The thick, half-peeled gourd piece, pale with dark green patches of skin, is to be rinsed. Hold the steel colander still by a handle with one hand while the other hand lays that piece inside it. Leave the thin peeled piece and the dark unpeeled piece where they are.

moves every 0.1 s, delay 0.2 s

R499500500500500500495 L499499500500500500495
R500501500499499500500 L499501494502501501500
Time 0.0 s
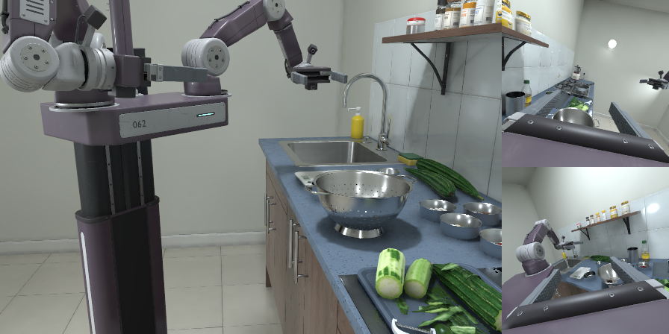C515 R470508451571507570570504429110e416448435 L555516555518507402402501482110e514461596

R503504501497499500495 L498505486505503502491
R506508503493498500500 L498510474509505503500
R508512504490496500495 L498514464513507504495
R510515504488495501500 L498516458515508504500
R512516505487495501494 L498518456517507503496
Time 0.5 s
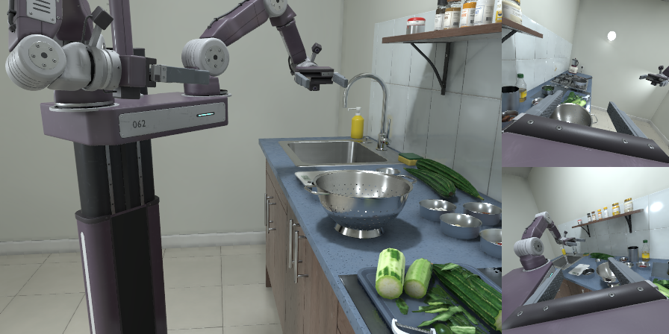C515 R472510452569512572572498431095e418448435 L555520547512516402401499487096e515459592

R512516506487495501500 L497519456518507502500
R511516506487495501495 L497520457518506501495
R511516505486495501500 L498521458518506499500
R511517505486496501495 L498522458518505498496
R511517506486496501500 L499522457518504496500
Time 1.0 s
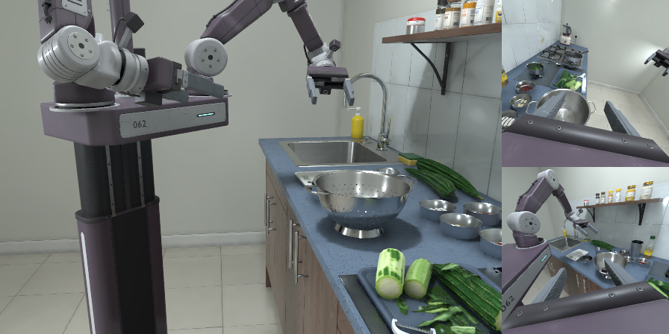C515 R479519455561529573579484441084e424447438 L555530524498546411400495500087e518451574

R511516506486495501495 L499523456518504495495
R511516505487495501500 L500524456518504493500
R511516505487495500495 L501525456517503491495
R511516505486495500500 L501525456515503490500
R511515505486495501495 L501525456514503489496
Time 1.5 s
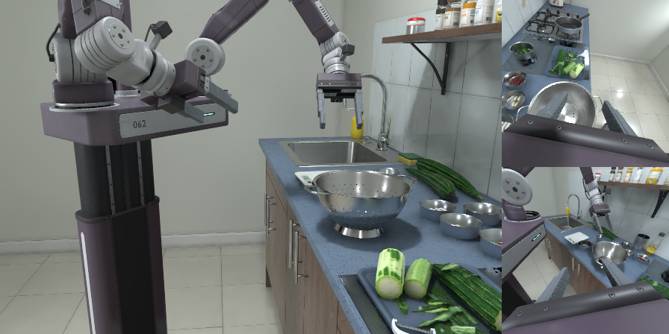C515 R485528459555547569584471454069e429445443 L556543500495572431400501508073e517447553

R511515506486495501500 L501526456513502488500
R511515505486495501496 L502526456511502487496
R511515505487495501500 L502527455509503487500
R512515505487496500500 L502527455508503487500
R512516505486495500500 L502527455506503487500
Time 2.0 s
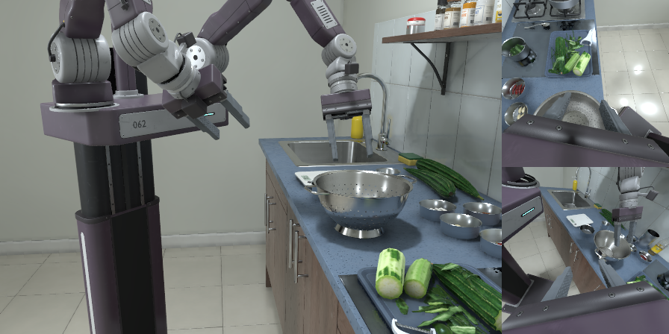C515 R492537461548564560588461471060e435443450 L559558477507587451403516516065e516451532

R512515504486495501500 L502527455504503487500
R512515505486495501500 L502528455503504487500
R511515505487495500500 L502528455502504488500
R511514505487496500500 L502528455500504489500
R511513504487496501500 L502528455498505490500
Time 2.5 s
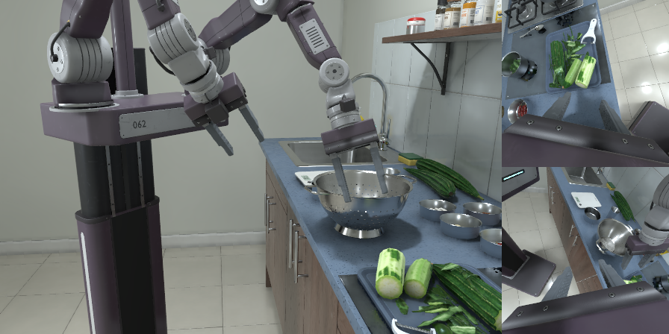C515 R499546464543577547590456490060e440442456 L561574453523589460410534525065e514465513

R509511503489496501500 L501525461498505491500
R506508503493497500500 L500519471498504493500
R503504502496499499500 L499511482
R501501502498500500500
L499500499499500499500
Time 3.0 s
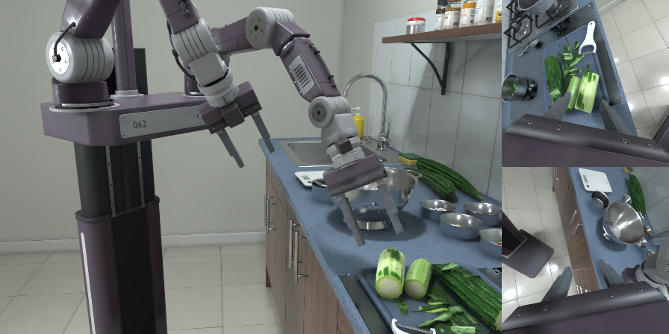C515 R504552466540585535590456505060e445443461 L563587434532585458418547532065e512485500

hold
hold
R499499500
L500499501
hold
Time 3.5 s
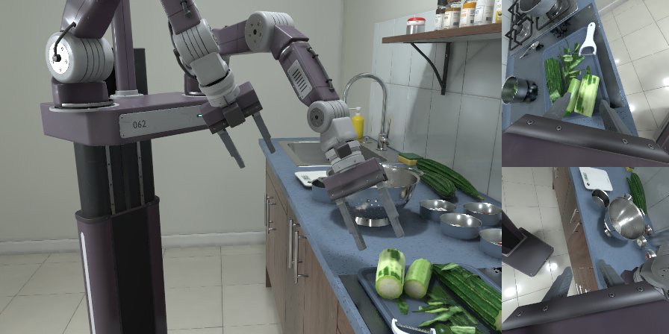C515 R504553466540585534590456505060e445443462 L563587433533584457418548531065e512487499

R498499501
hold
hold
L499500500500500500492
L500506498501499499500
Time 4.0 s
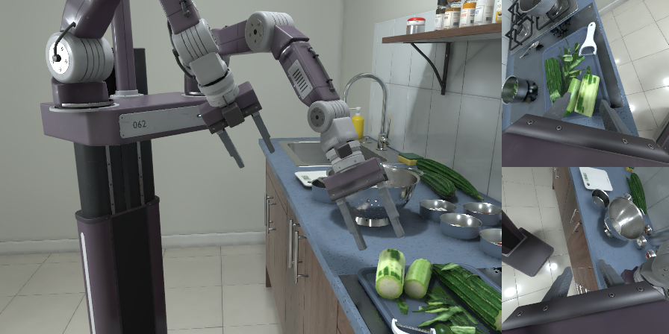C515 R504552466540585534590456505060e445442462 L563587433533584457418548531065e512487499

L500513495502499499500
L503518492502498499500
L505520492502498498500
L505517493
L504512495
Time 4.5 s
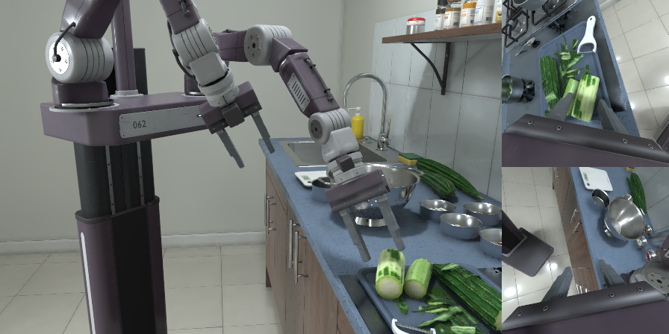C515 R504552466540585534590456505060e445442462 L564594430535585460418548531057e511494498

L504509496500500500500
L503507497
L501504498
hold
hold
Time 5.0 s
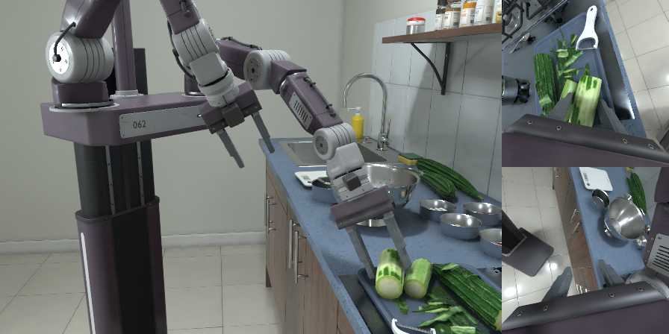C515 R504552466540585534590456505060e445442462 L567600427535585462418548531057e511508497

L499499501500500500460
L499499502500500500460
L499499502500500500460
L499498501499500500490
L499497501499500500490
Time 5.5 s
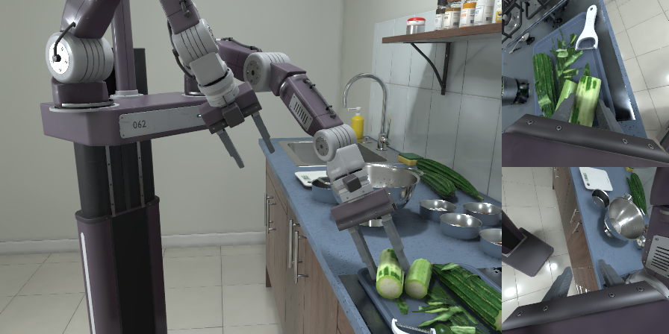C515 R504552466540585534590456505060e445442462 L567600427535585462418548532048e510509497

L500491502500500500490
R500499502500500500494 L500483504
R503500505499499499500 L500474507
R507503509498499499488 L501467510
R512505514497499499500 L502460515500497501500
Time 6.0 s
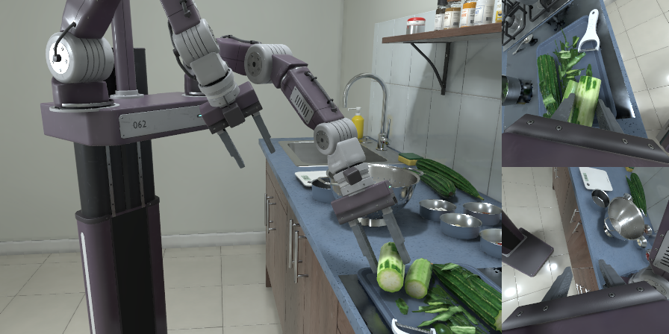C515 R504552466540585534590456505060e445442462 L567596428535585461418548531048e511504497

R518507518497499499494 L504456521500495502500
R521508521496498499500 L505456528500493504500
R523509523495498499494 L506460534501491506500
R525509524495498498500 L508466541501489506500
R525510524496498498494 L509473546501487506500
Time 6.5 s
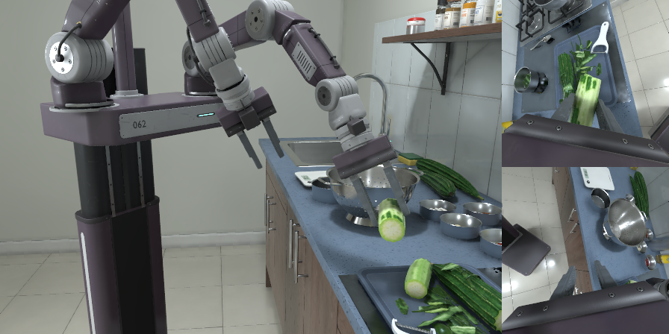C515 R513556475540586531589455510036e450445466 L569575438535586463414545524048e512480502

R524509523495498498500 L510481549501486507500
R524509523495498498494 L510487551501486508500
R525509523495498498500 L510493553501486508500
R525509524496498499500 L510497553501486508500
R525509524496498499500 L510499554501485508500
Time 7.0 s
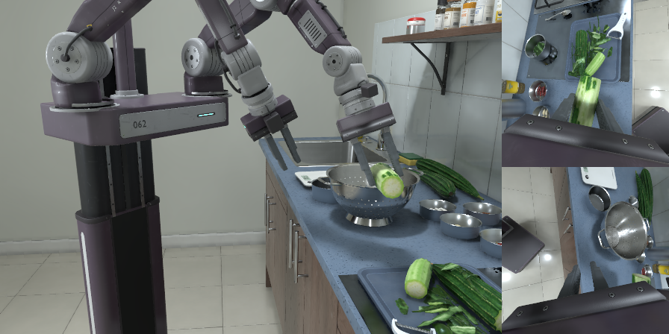C515 R525562488541588525587454518024e459450475 L573564463532590471406534503048e514462514

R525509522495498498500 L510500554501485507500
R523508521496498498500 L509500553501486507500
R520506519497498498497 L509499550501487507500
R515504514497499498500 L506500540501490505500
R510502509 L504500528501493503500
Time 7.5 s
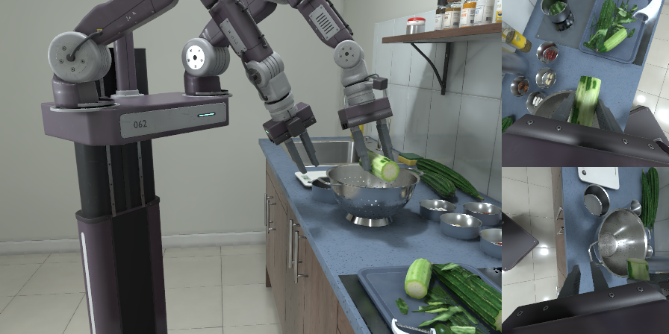C515 R538568500542589519586455525024e467459485 L577564491525594478405520478048e518456527

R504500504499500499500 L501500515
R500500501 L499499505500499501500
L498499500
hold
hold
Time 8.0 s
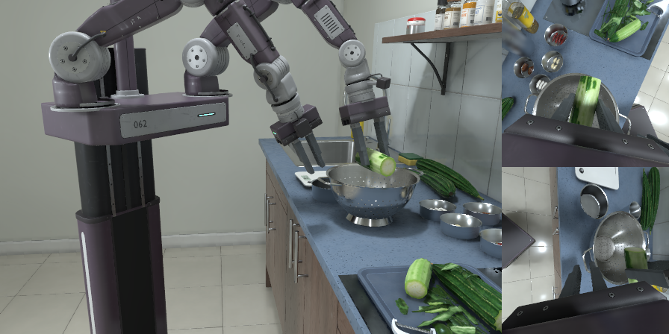C515 R542569504543589517585454527021e469462489 L579565501522596481406516470048e520456533

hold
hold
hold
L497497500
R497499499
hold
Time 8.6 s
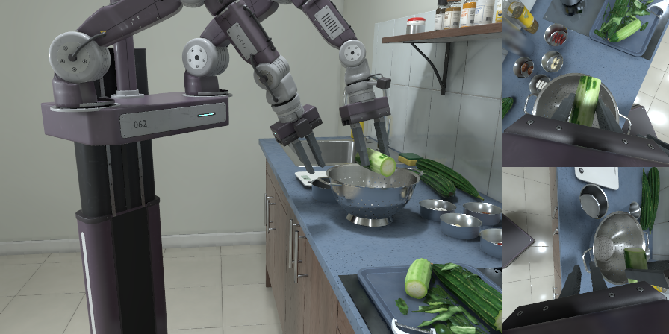C515 R542569504543589517585454527021e469462489 L579565501522596481406516470048e521456533

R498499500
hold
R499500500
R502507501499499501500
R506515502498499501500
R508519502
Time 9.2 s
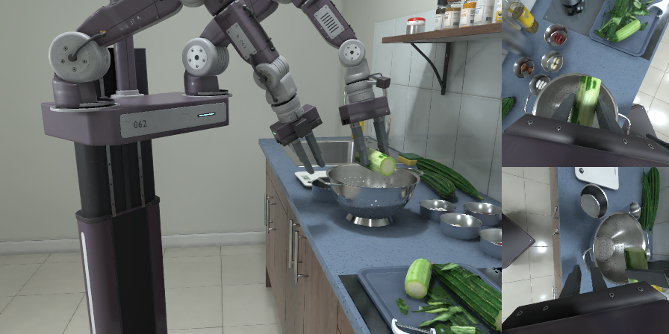C515 R542569504543589517585454526021e469462489 L578564501522596481406516470048e520455533

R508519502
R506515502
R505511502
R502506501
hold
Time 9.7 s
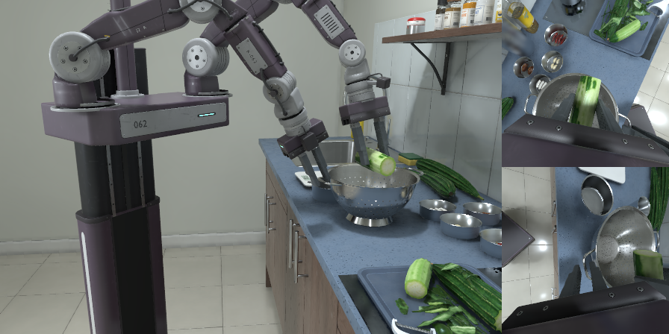C515 R546579505541590516585456528021e474471490 L579565501522596481406516470048e520455533

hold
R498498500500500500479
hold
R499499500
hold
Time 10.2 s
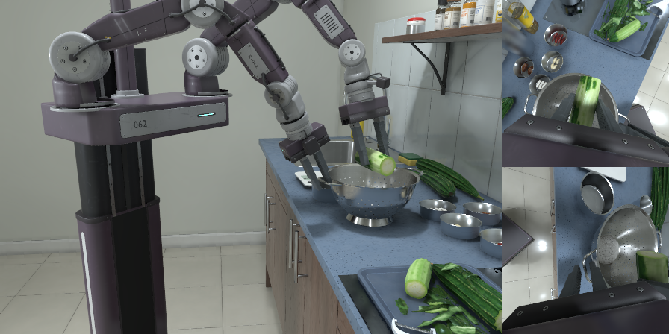C515 R547581505542590516585455528021e474473490 L578564501522596481406516470048e520455533

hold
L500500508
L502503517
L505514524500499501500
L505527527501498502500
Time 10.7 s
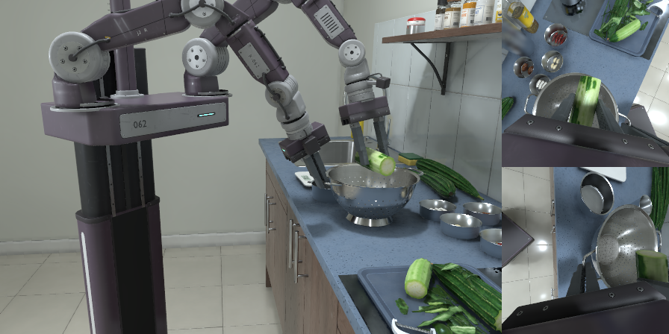C515 R547580505542590516585456528005e474473490 L579565503522596481406516470048e521455534

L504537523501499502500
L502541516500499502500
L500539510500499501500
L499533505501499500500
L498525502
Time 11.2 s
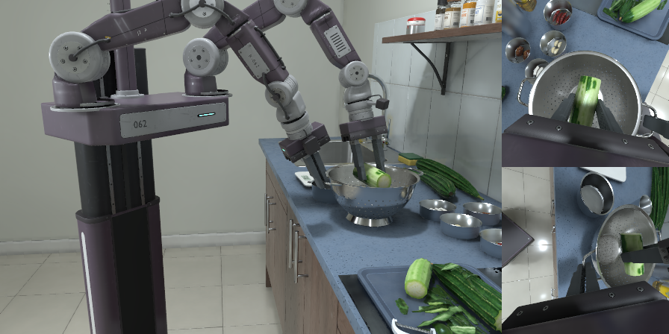C515 R547580505542590516585456528005e474473490 L581580514519596481406512468048e529465538

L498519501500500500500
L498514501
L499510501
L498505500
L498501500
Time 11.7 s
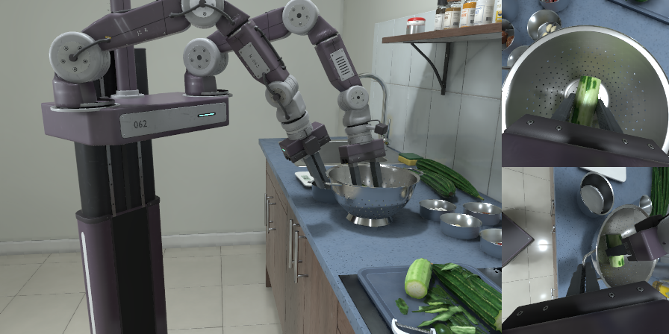C515 R547580505541590516585456528005e474473490 L581594516518597482406511468048e534475538

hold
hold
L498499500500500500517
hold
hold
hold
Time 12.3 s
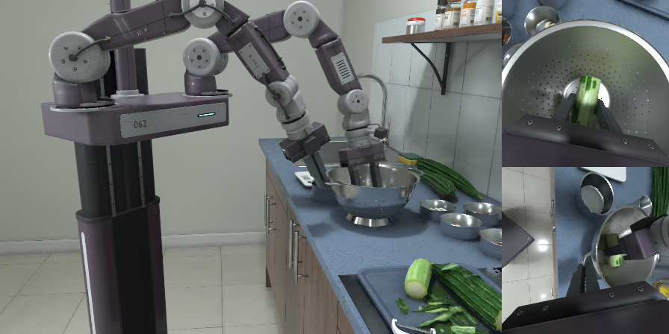C515 R547580505541590516585456528005e474473490 L581596516518597482406512468048e534477537

L499495500
L499487500
L498477501
L497467501
R498499500499500500517 L497458501500500500512
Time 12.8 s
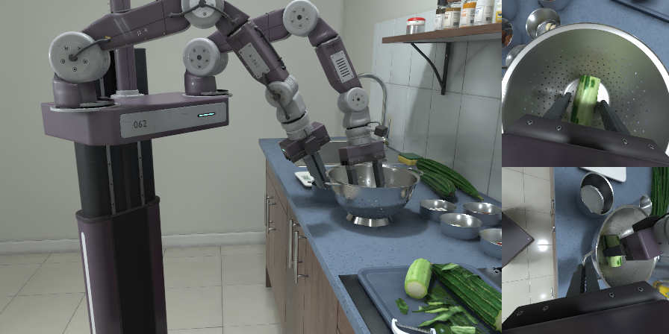C515 R547580505542590516585456528005e474473490 L581594516518597482406512468065e534475538

L497451501
L497446502500500500529
R498499500500500499500 L497444503
R497497500 L497449502500500501517
R495491498 L497460501
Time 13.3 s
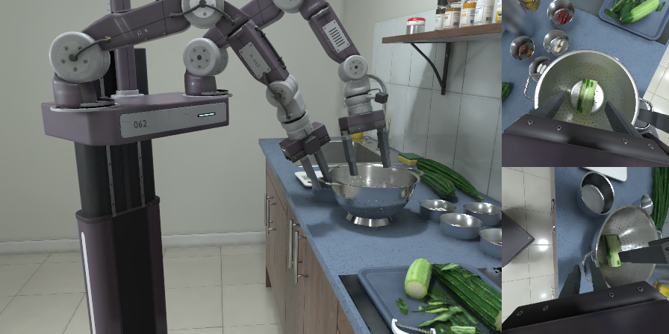C515 R547581505541590515585456528022e474473491 L580571516519596481406512468094e525458540

R492485497 L497474501
R489480496 L498487500
R487474496500500500540
R484469495500500500540
R484470495500500501540
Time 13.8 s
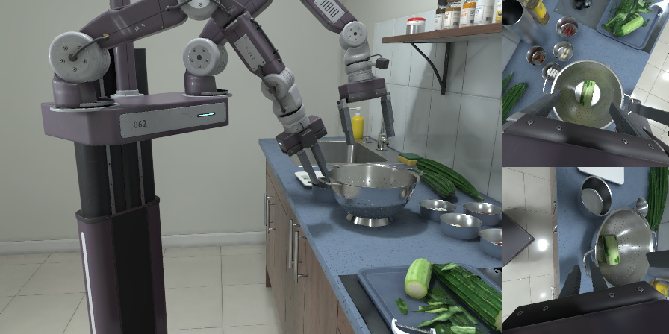C515 R545575504542589516585455528022e472468490 L580554517518597481406511468110e518449543

R486476496500500501540
R490484497500500500540
R495493499500500500521
R498498500
hold
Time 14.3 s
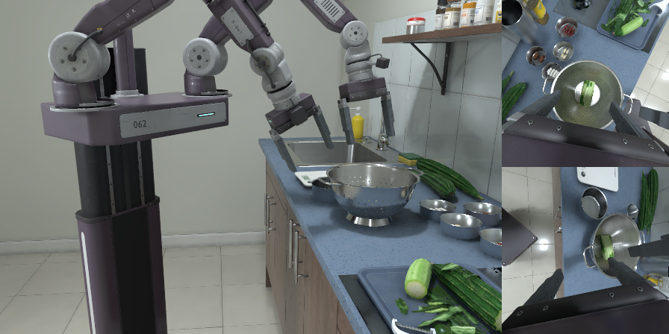C515 R539562502542589516585455528102e465456488 L579554517518597481406511468110e518449543

hold
hold
hold
hold
hold
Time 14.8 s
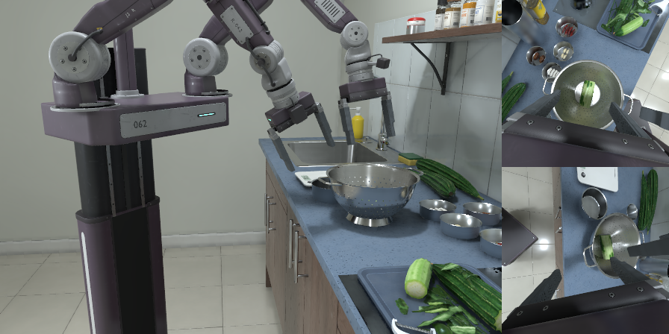C515 R539561502542589515585455528110e464456488 L580554517518597481406511468110e518449543

hold
hold
hold
hold
hold
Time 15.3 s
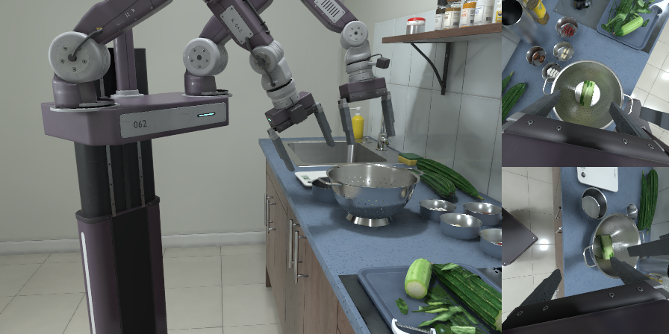C515 R539561502542590516585455528110e464456488 L580554517518597481406511468110e518449543

hold
hold
hold
hold
hold
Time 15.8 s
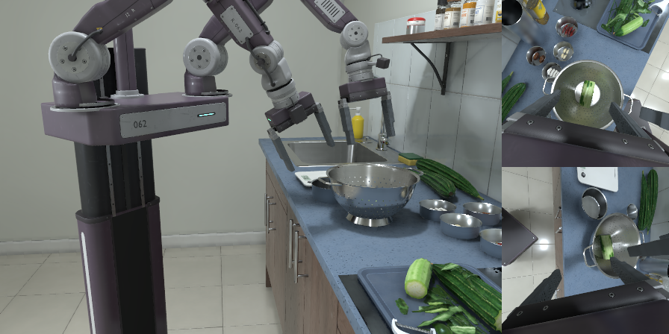C515 R539561502542590516585455528110e464456488 L580554517518597481406511468110e518449543

done
